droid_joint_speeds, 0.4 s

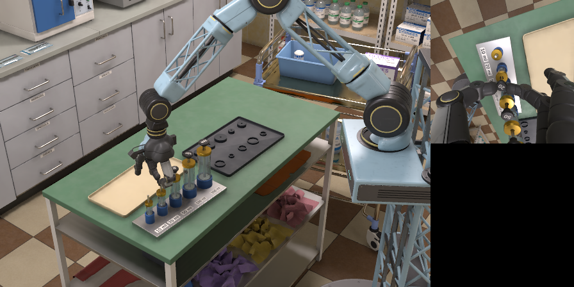R joints 15 46 28 97 -28 45 78, 759 61 150, 0 0 -100, 62 -78 0, 15, tips 0 -21 159, 30 94 176, 0 17 160, -30 94 176. Torso joints 625. Camera 464 1643 1300, 6 -84 -53, -100 -7 0

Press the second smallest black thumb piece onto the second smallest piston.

[0.01, 0.02, 0.01, 0.01, -0.03, -0.01, 0.05, 0.85, 0.000, -0.014, 0.001, 0.000, 0.033, -0.017, 0.000, 0.018, 0.001, 0.000, 0.035, -0.021, 0.002]
